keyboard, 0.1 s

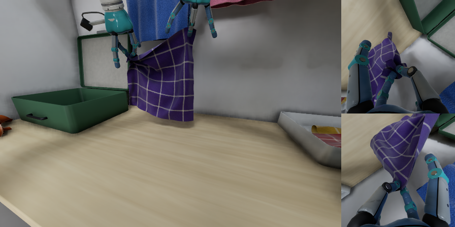R 64 -114 475, -7 86 51, 9 -50 86, 0, tips 0 1 123, 75 0 122, 0 8 126, -83 0 119. L -151 -49 489, 7 87 48, -96 -8 28, 0, tips 0 2 122, 75 0 122, 0 -10 122, -83 0 119. Base. Head 4 20. Camera 1037, 0 34 94, 100 0 0

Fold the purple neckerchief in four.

-
